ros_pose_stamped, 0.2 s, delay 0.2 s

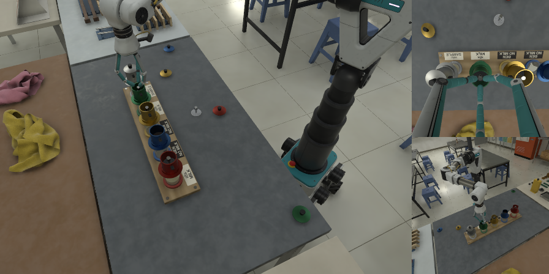R 597 -571 176, 0 0 -100, 81 59 0, 17, tips 0 -15 199, 13 7 199, -13 7 199. Base. Camera 998 184 860, -44 -44 -78, -69 73 -2
pose: {position: {x: 0.5973, y: -0.5707, z: 0.1758}, orientation: {x: 0.454, y: 0.891, z: 0.000, w: 0.002}}
gripper: {position: 0.0166}
thumb: {thumb_x: 0.0000, thumb_y: -0.0148, thumb_z: 0.1989}
index: {index_x: 0.0127, index_y: 0.0070, index_z: 0.1985}
middle: {middle_x: -0.0131, middle_y: 0.0071, middle_z: 0.1991}
base: {forward: 0.0000, left: 0.0000, turn_left: 0.000}

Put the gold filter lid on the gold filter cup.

pose: {position: {x: 0.5965, y: -0.5714, z: 0.1780}, orientation: {x: 0.454, y: 0.891, z: 0.000, w: 0.002}}
gripper: {position: 0.0196}
thumb: {thumb_x: 0.0000, thumb_y: -0.0155, thumb_z: 0.1992}
index: {index_x: 0.0135, index_y: 0.0073, index_z: 0.1990}
middle: {middle_x: -0.0139, middle_y: 0.0074, middle_z: 0.1996}
base: {forward: -0.0001, left: 0.0000, turn_left: 0.000}
